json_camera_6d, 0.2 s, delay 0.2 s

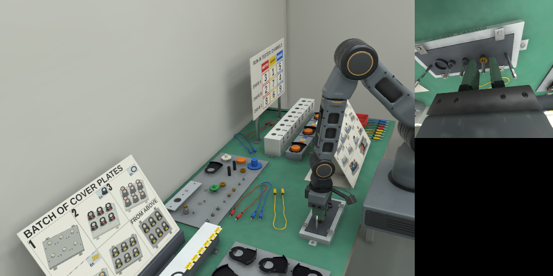R 376 251 1258, 10 89 44, -51 43 -75, 23. Base. Camera 878, -11 -89 -44
{"arm": {"position": [0.376, 0.251, 1.258], "rotation": [0.854, 0.150, -0.499, -0.511, 0.426, -0.746], "gripper": 0.023}, "base": [0.000, 0.000, 0.000]}

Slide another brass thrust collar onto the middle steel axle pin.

{"arm": {"position": [0.332, 0.201, 1.266], "rotation": [0.828, 0.164, -0.536, -0.551, 0.417, -0.723], "gripper": 0.031}, "base": [0.000, 0.000, 0.000]}
